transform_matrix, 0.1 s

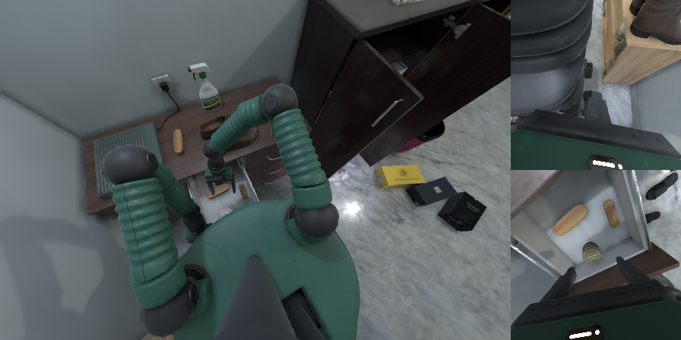R 358 0 227, -33 14 -93, -39 -92 0, 90. L 164 171 163, -48 13 -87, 26 97 0, 0. Camera 85 -28 1028, 34 -18 -92, -47 -88 0
right matrix: 0.861 -0.385 -0.332 0.358 -0.359 -0.923 0.139 0.000 -0.360 -0.001 -0.933 0.227; gripper: 0.090
left matrix: -0.837 0.258 -0.482 0.164 0.224 0.966 0.129 0.171 0.499 0.000 -0.867 0.163; gripper: 0.000

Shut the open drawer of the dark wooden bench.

right matrix: 0.876 -0.385 -0.289 0.374 -0.367 -0.923 0.116 -0.015 -0.311 0.004 -0.950 0.248
left matrix: -0.838 0.258 -0.481 0.164 0.223 0.966 0.130 0.172 0.498 0.001 -0.867 0.163
